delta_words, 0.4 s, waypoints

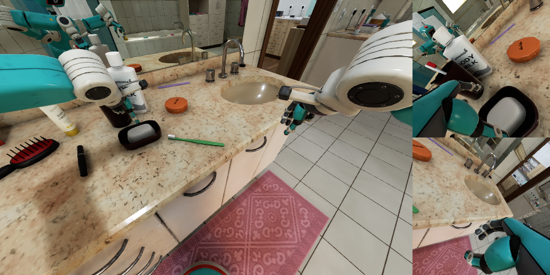R 171 188 225, -14 99 4, 31 1 95, 24, tips 10 14 82, 16 48 83, 4 47 83, -7 27 44, -14 25 39. L -202 225 316, 17 98 12, 56 1 -83, 63, tips 10 7 81, 15 -67 83, 4 -70 83, -6 -26 45, -14 -25 42. Camera 1145, 0 70 71, 100 0 0

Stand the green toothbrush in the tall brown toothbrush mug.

R down 1t500500500i500500500m500500500r500500500l500500499 L right 10 up 15 tipnear 1 cw 5 tipleft 1 close 22t500486501i500509500m500512500r500500499l500500497
